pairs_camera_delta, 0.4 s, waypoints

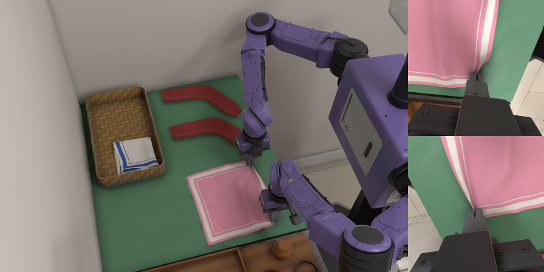R 146 78 1452, -2 62 78, -97 18 -17, 2. L 203 234 1328, -2 63 78, 98 -13 13, 2. Base. Camera 1976, 1 -62 -78

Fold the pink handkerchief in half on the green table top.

R: position x=-36 y=-14 z=-39 rotation rx=+0.0 ry=-0.2 rz=-1.1 grip=+3 | L: position x=-36 y=-14 z=-39 rotation rx=-0.1 ry=-1.2 rz=-2.5 grip=-2 | base forward=+0 left=+0 turn_left=+0.0
